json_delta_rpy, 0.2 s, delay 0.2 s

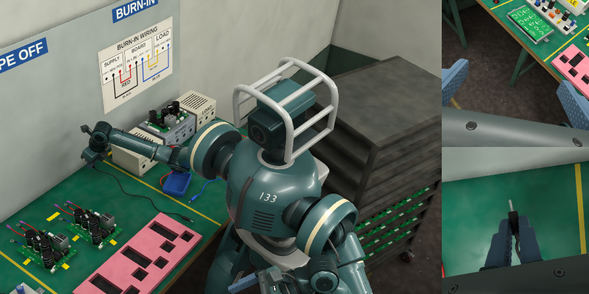R 188 -741 872, 10 -36 -93, -96 -29 1, 10. L 385 215 1185, 63 -50 -59, -62 -78 -1, 110. Base. Camera 866 571 2116, -57 -53 -62, -72 70 6

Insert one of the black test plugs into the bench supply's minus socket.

{"right": {"position": {"x": 0.2, "y": -1.7, "z": 56.2}, "rotation": {"roll": -2.6, "pitch": -0.9, "yaw": -0.3}, "grip": 0.00}}
